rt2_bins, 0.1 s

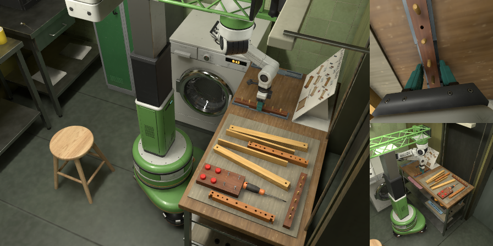R 466 202 887, 0 0 -100, 0 100 0, 42. Base. Camera 673 -1287 2311, -28 62 -73, 91 40 -1

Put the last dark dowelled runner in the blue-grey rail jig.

0 128 128 134 128 128 128 140 128 128 128
